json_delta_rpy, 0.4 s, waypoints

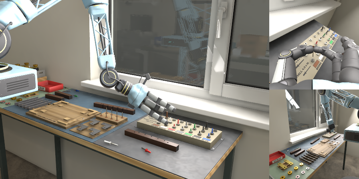R 584 -427 93, 44 -76 -47, -82 -56 14, 0, tips 0 -13 158, 30 95 176, 0 7 160, -30 94 177. Camera -449 -945 509, 80 53 -27, 55 -83 2

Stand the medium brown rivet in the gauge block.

{"arm": {"position": {"x": 38.6, "y": 1.6, "z": -5.3}, "rotation": {"roll": -10.0, "pitch": -1.5, "yaw": 3.3}, "grip": 0.01, "thumb": {"thumb_x": 0.0, "thumb_y": 3.9, "thumb_z": -2.4}, "index": {"index_x": 0.0, "index_y": -0.1, "index_z": 0.1}, "middle": {"middle_x": 0.0, "middle_y": -6.6, "middle_z": -3.8}, "ring": {"ring_x": 0.0, "ring_y": -0.1, "ring_z": 0.1}}}
